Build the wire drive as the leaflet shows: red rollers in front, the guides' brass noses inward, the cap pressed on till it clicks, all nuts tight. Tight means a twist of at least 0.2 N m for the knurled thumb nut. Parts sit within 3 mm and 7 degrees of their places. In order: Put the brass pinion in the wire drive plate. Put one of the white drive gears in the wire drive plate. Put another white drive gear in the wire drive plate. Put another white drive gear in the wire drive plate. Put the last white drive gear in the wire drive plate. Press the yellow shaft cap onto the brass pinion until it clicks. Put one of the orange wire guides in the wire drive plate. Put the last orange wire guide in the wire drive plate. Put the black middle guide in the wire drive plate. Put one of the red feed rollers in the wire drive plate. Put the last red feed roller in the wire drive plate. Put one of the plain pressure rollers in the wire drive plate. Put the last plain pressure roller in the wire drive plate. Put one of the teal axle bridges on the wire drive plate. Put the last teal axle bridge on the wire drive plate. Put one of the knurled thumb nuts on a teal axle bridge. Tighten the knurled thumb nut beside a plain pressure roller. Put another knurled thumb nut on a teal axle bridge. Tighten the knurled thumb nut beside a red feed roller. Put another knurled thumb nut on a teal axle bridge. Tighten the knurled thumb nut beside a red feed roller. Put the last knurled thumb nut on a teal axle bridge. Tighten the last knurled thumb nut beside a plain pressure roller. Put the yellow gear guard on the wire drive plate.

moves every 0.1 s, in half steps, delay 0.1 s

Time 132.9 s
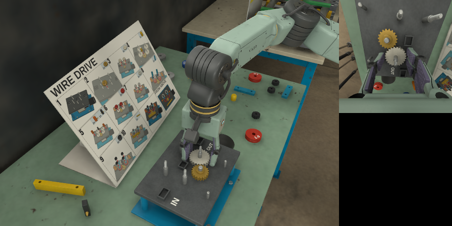C540 R519640373500600500410500543054e583584437

R500428500
R502432508502500500515
R508454539
R517480576500502500500
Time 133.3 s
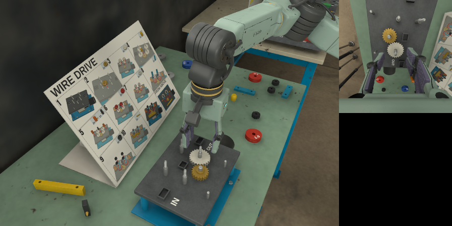C540 R519625375500600500410500543058e585578437

R522504608
R524518622
R526526621
R527528625500502498500
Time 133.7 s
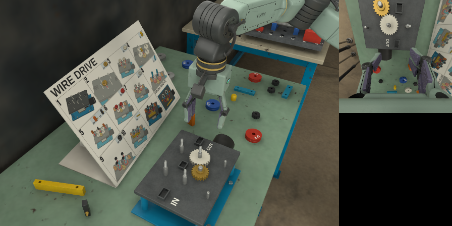C540 R524627398499600500410499544069e596579457

R527526623
R527526625
R527526623
R526526621502502498500
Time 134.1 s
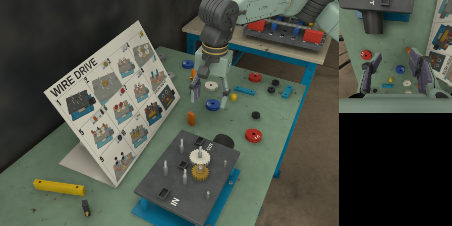C540 R530632424499600500411500545069e609583472

R527526623
R526524621
R527526625
R525526626
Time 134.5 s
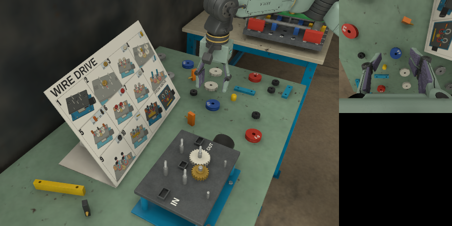C540 R536638450500600500411500546069e622587482

R525526624500502500500
R527526623
R527526625
R526526621502502500500
